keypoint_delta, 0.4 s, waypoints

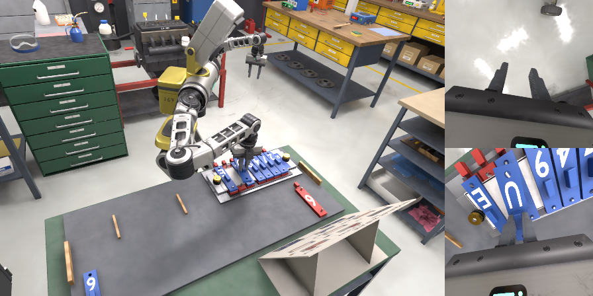R 137 752 805, 0 100 -1, 97 0 24, 13. L 230 676 1502, 0 100 0, -96 0 27, 40. Base. Camera 860, 4 63 77, 100 -7 0

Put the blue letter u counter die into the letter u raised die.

R475515500513500501485500503 B500500500
